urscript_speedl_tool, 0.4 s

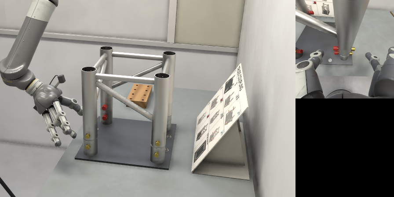R -216 653 1239, 79 60 -14, -16 -2 -99, 131, tips 0 -77 176, 30 125 157, 0 77 178, -30 125 157. Base. Camera 775, 2 41 91, 100 -4 0

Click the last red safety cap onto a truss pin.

speedl(in_tool([-0.013, 0.002, -0.039, 0.00, 0.00, 0.00]), a=5)
rq_move(20)
set_thumb([0.000, -0.010, -0.002])
set_index([0.000, 0.000, 0.000])
set_middle([0.000, 0.000, 0.000])
set_ring([0.000, 0.000, 0.000])
set_base([0.000, 0.000, 0.000])
